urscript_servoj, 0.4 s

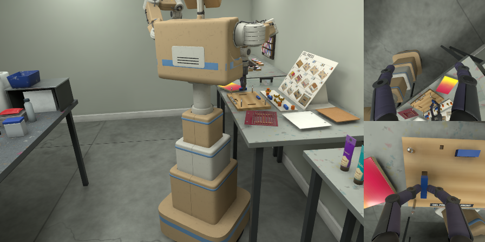R joints 93 -1 -114 76 -68 8 -50, 401 -77 890, 0 0 -100, -79 -61 1, 8, tips 0 -13 145, 0 11 146. L joints 144 42 -143 90 -79 36 -63, 392 430 1130, 0 0 -100, 99 -12 0, 126, tips 0 75 146, 0 -74 147. Torso joints 556. Base. Camera -1213 -739 1412, 74 54 -40, 57 -82 -6
servoj([1.6165, -0.0226, -1.9811, 1.3204, -1.1819, 0.1340, -0.8708]) # right
rq_move(238) # right
set_thumb([0.000, -0.013, 0.145]) # right
set_index([0.000, 0.011, 0.146]) # right
servoj([2.5074, 0.7331, -2.4873, 1.5688, -1.3824, 0.6339, -1.1016]) # left
rq_move(0) # left
set_thumb([0.000, 0.075, 0.146]) # left
set_index([0.000, -0.074, 0.147]) # left
set_torso([0.556])
set_base([0.000, 0.000, 0.0000])

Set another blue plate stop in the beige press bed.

servoj([1.5828, -0.0257, -1.9991, 1.3004, -1.1535, 0.1110, -0.8854]) # right
rq_move(255) # right
set_thumb([0.000, 0.000, 0.139]) # right
set_index([0.000, -0.009, 0.135]) # right
servoj([2.5082, 0.7342, -2.4875, 1.5695, -1.3826, 0.6338, -1.1020]) # left
set_base([0.000, 0.000, 0.0005])
